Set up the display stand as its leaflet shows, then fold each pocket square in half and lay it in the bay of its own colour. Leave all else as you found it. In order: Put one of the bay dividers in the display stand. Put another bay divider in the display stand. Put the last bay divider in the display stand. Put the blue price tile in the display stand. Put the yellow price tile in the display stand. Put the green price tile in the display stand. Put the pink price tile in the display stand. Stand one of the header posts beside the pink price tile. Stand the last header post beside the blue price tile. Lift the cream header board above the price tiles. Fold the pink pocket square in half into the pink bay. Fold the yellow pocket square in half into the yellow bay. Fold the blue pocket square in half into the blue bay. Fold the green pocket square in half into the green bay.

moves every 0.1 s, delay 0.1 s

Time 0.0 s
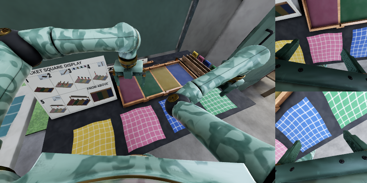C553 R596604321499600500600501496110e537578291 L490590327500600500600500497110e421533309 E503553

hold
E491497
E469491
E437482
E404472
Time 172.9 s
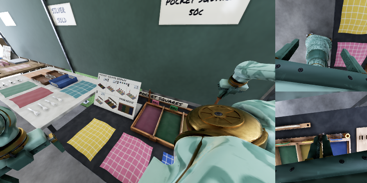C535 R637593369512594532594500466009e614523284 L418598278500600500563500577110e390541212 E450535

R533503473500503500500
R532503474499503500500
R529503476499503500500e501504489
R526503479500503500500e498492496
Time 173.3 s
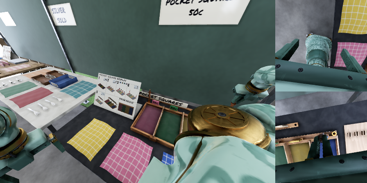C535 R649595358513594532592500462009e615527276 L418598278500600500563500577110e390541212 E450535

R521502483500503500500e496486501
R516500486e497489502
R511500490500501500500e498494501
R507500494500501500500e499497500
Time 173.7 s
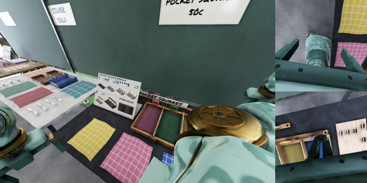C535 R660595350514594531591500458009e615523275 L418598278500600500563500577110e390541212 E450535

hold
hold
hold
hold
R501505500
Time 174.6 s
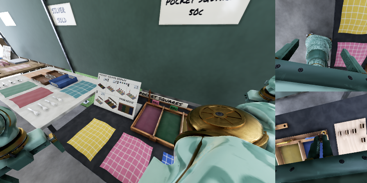C535 R661599350514594531591500457009e615525276 L418598278500600500563500577110e390541212 E450535

R501511501
R500506500
hold
hold
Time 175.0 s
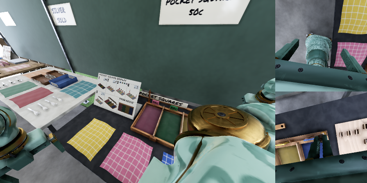C535 R662604350514594531591500457009e615528277 L418598278500600500563500577110e390541212 E450535

hold
R501500500
R501501499
R500502499
R500503499
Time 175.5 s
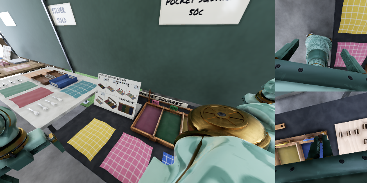C535 R662605350514594531590500457009e616528277 L418598278500600500563500577110e390541212 E450535

R500505500
R500506500
R500505500
R500504500
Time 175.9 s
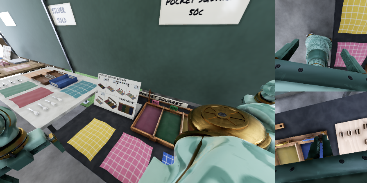C535 R662606350514594531590500457009e616529278 L418598278500600500563500577110e390541212 E450535

R500505499
R500505499
R500505500
R500505500
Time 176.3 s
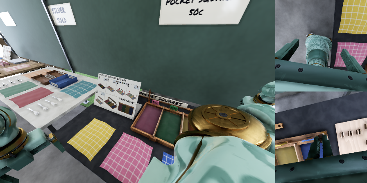C535 R662609350515594531590500457009e616530278 L418598278500600500563500577110e390541212 E450535

R500505500
R500505500
R500505499
R500505499
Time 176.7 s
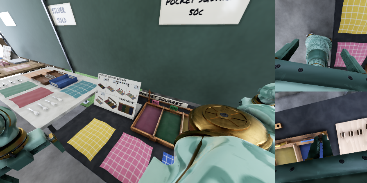C535 R662612350514594531590500457009e616532278 L418598278500600500563500577110e390541212 E450535

R500505500
R500505500
R500505500
R500500500
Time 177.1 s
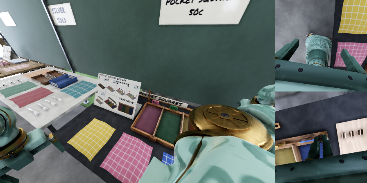C535 R662614350515594531590500457009e616533279 L418598278500600500563500577110e390541212 E450535

R500500500
hold
hold
hold
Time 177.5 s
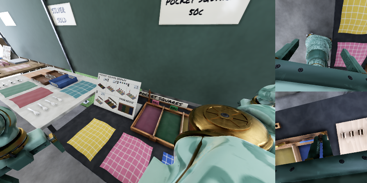C535 R662614350515594531590500457009e616533279 L418598278500600500563500577110e390541212 E450535

hold
R500500500500500500527
hold
hold
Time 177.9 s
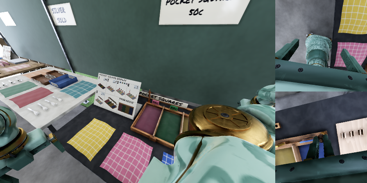C535 R662614350515594531590500457013e616533279 L418598278500600500563500577110e390541212 E450535

hold
hold
hold
hold
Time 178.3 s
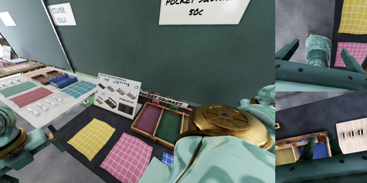C535 R662614350515594531590500457036e616533279 L418598278500600500563500577110e390541212 E450535

hold
R500499499
hold
hold
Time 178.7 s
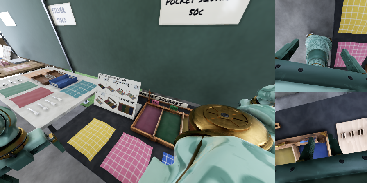C535 R662614350515594531590500457036e616533279 L418598278500600500563500577110e390541212 E450535

hold
hold
R500493500
R500485500
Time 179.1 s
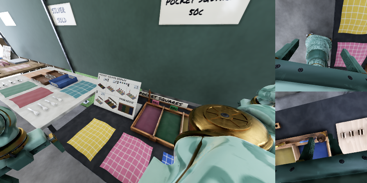C535 R662614350515594531590500457036e616533278 L418598278500600500563500577110e390541212 E450535

R499478499
R498474498499499500500
R496477495496495502500
R492483493493491503500
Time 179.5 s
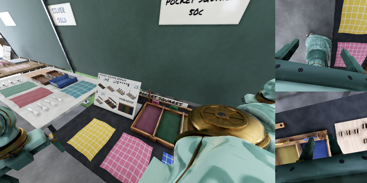C535 R661604349514594530591499459036e616528277 L418598278500600500563500577110e390541212 E450535

R491485492492489503500
R491486492492490503500
R493489493493492503500
R495492495495494502500
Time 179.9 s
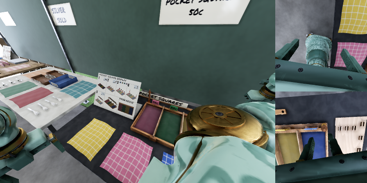C535 R657597346506598520596500473036e615524278 L418598278500600500563500577110e390541212 E450535

R497496498
R499499499499499500500
hold
hold
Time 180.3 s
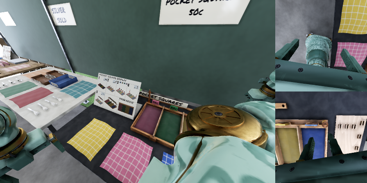C535 R656596345504598517597500477036e614523279 L418598278500600500563500577110e390541212 E450535

hold
hold
B503501500
B508502499
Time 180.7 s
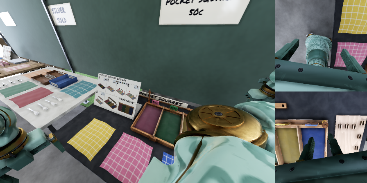C535 R656596345504599517597500477036e614523279 L418598278500600500563500577110e390541212 E450535

B513503498
B518504497
B523505497
B527506497
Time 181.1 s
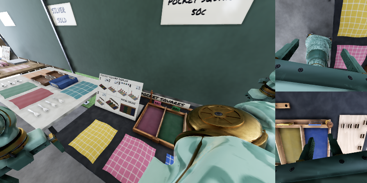C535 R656596345504598517597500477036e615523278 L418597278500600500563500577110e391541211 E450535

B530507496
B532507496
B533507496
B534507495
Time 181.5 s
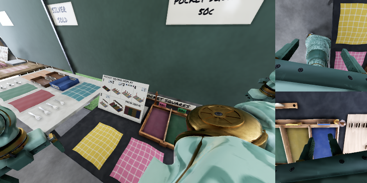C535 R656596345504598517597500477036e614523279 L418598278500600500563500577110e390541212 E450535

B533507495
B532507496
B529507497
B525506497
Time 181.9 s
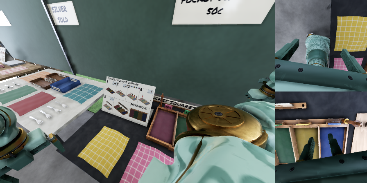C535 R656596345504599517597500477036e616523278 L418598278500600500563500577110e392541211 E450535

B522505497
B518504497
B512503498
B506502499
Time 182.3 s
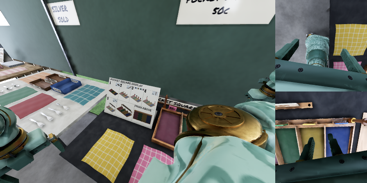C535 R656596345504599517597500477036e614523278 L418598278500600500563500577110e390541212 E450535

hold
hold
hold
hold
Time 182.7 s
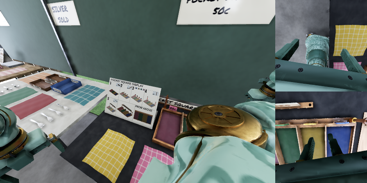C535 R656596345504598517597500477036e614523279 L418597278500600500563500577110e390541212 E450535

hold
hold
hold
R500504500e500506500 L500505500e500496501
R499511500e499516500 L500513500e499495502
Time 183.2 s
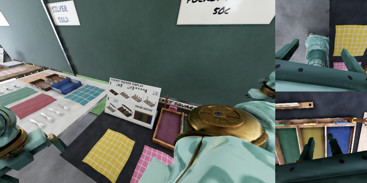C535 R656596345504598517597500477036e614523279 L418598278500600500563500577110e390541212 E450535

R500518500e497524500 L500521500e498500503
R500524500e497528501 L499525500e497505504
R500525500e497528502 L499525500e497508504
R500522500e496526502 L500522499e497509504
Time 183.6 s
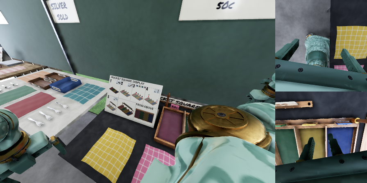C535 R658596344504599517597500477036e615526277 L419599277500600500563500577110e391535212 E450535

R500520500e496525501 L500519499e497508504
R501516499e496523501 L500514499e498504503
R501508499e497516500 Le500498502
Re499507499
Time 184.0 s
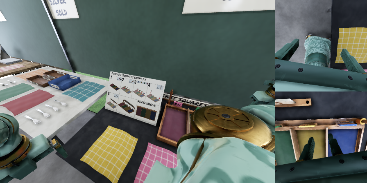C535 R661597341504599517597500477036e617527275 L423599274500600500563500577110e393528211 E450535

hold
hold
hold
R499500501500498500494
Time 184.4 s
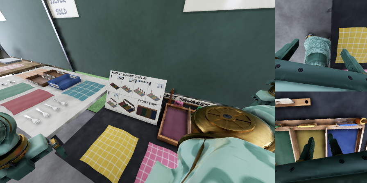C535 R661596341504598517597500477036e617528275 L423597274500600500563500577110e393526210 E450535

R499500502500497500500
R498500504499494500500
R497500506499491499500
R496499508498488499500
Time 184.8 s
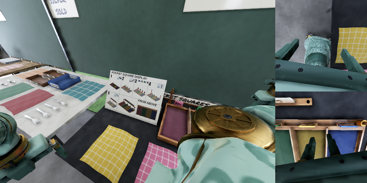C535 R661596342503599516598500482030e617528276 L423597274500600500563500577110e393526211 E450535

R495499510498485499500
R494499511498483499500
R494499511498483499500
R494500511498483499500
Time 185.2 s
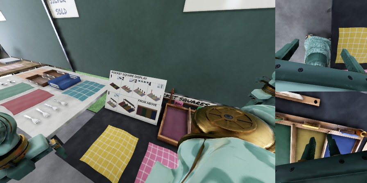C535 R659596345502599515600498501030e617530280 L423598274500600500563500577110e393526210 E450535

R494500511498483499500
R494499511498483499500
R494499511498483499500
R495499511498483499500
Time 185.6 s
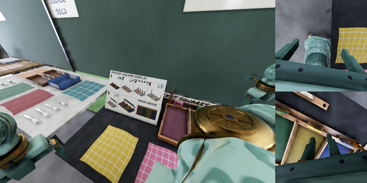C535 R656596351500599511595497530030e617532285 L423598274500600500563500577110e393526210 E450535

R495499511498483499500
R495499511498483499500
R494499511498483499500
R494499511498484499500
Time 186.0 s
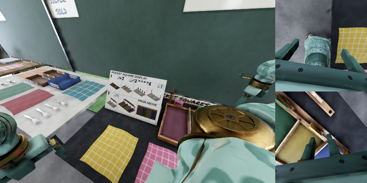C535 R653595356499600508584497554030e616534291 L423598274500600500563500577110e393526210 E450535

R494499511498483499500
R495499512498483499500
R495499511498483499500
R495499511498484499500
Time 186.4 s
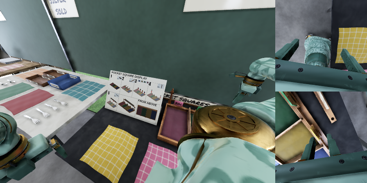C535 R651595360499600505569497572030e614535297 L423598274500600500563500577110e393526210 E450535

R495499510498484499500
R496500508498487499500
R497500507498490500500
R498499505499493500500
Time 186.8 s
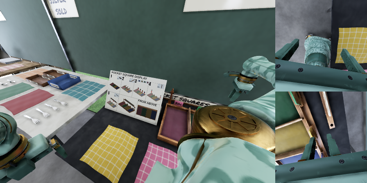C535 R649595365500600501548499588030e613537302 L423598274500600500563500577110e393526210 E450535

R499499503500496500500
hold
hold
hold
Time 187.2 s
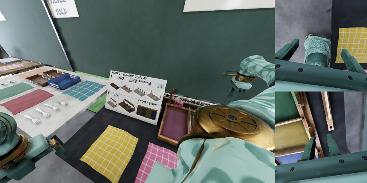C535 R648595367500600500542500591030e611537305 L423598274500600500563500577110e393526210 E450535

R497500502
R492500505
R485500510
R478501514
R473501518500500499500
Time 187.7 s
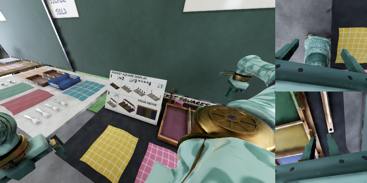C535 R644595370500600500542500591030e611537306 L423598274500600500563500577110e393526210 E450535

R469501521
R468501522
R468501522
R468502522
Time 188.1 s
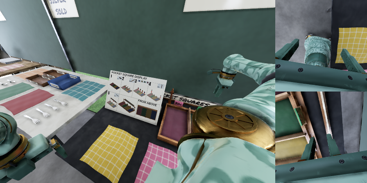C535 R631596378501600500542500591030e609536310 L423598274500600500563500577110e393526210 E450535

R468502522
R468501522
R468501522
R469502522
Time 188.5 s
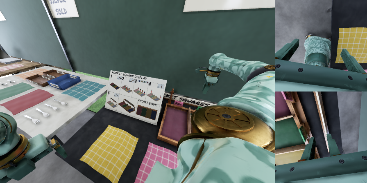C535 R619597387500600499542500591030e604536318 L423598274500600500563500577110e393526210 E450535

R469503521
R469507520
R470511519
R474513516
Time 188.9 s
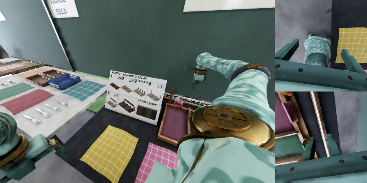C535 R605598396500600499542501591030e597538326 L423598274500600500563500577110e393526210 E450535

R478513513501500500500
R485510509
R491506505
R496502502
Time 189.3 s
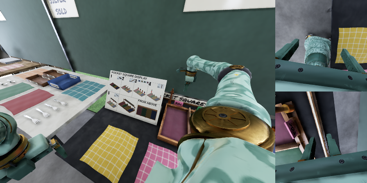C535 R593604404500600500542500591030e592541332 L423598274500600500563500577110e393526210 E450535

hold
hold
R500505498
R499511497500499500500
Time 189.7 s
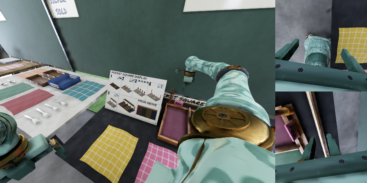C535 R592605404500600500542500591030e591542333 L423598274500600500563500577110e393526210 E450535

R499517496
R499522496
R499524497
R499524497
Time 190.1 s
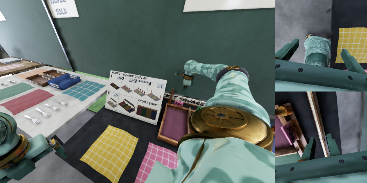C535 R592611403500600500541500591030e591542333 L423598274500600500563500577110e393526210 E450535

R500523498
R500523499
R500519500
R500513499500499500500
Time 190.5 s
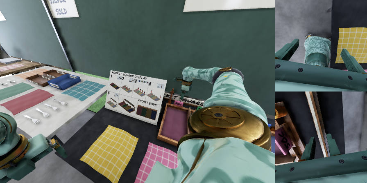C535 R592623402500600500541500591030e589545334 L423598274500600500563500577110e393526210 E450535

R500506499
hold
hold
R500499500500500500470
